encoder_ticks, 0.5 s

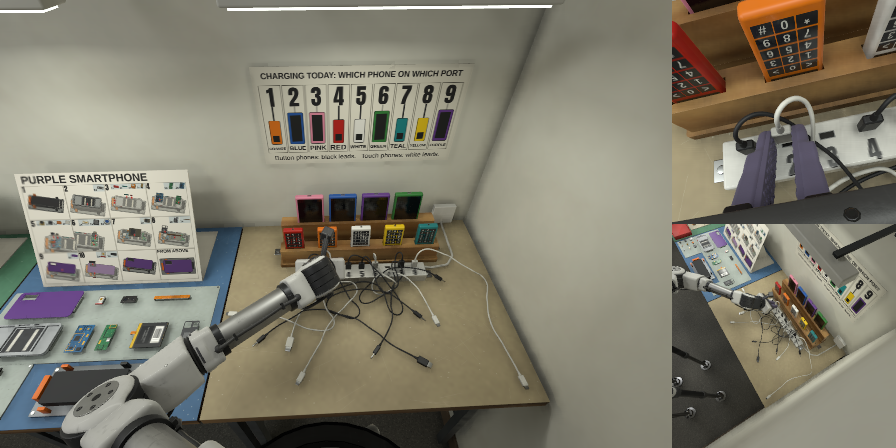R joints -68 64 105 118 -21 -65 -62, 785 10 63, 70 0 -71, 0 -100 0, 15. Torso joints 688. Base. Head -3 44. Camera 252 -4 723, 72 -3 -69, -5 -100 0
1271,2772,3247,3394,1807,1306,1338,15,688,0,0,2048,2018,2548

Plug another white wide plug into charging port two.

1271,2763,3255,3386,1818,1313,1337,0,688,0,0,2048,2017,2548
